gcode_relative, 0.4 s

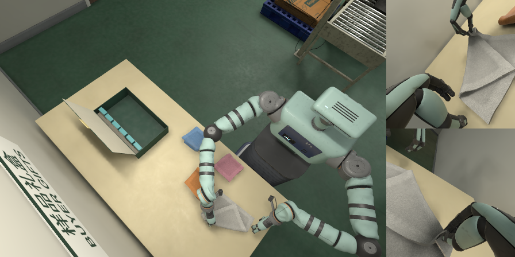R 621 -67 75, 0 0 -100, 55 84 0, 0, tips 11 35 103, 14 47 105, 3 49 104. L 475 127 80, 0 -1 -100, -99 13 0, 39, tips 13 -14 104, 17 -65 105, 4 -65 105. Base. Camera 766 -162 1257, -34 -23 -91, -69 72 7

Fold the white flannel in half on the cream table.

T1 G91 G1 X11.7 Y-1.8 Z-20.0 A-0.1 B0.0 C-9.2 S0.0
T2 G91 G1 X-13.0 Y-1.7 Z-22.3 A0.5 B0.1 C9.7 S38.7
